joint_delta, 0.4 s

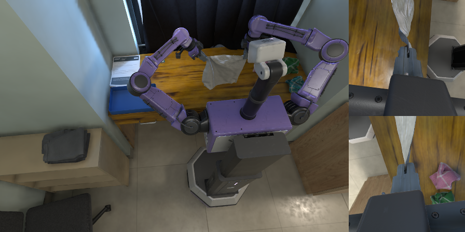R joints 145 30 54 99 -14 -100 -8, 463 -120 314, 0 1 -100, 100 0 0, 2. L joints 143 51 51 106 -6 -76 -38, 462 117 329, -2 -64 -77, -100 6 -3, 2. Torso joints 667. Base. Camera -342 318 1179, 47 0 -88, -8 -100 -4

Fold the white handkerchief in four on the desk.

R510473497486513454524498 L503522488525490537516498 B500500500
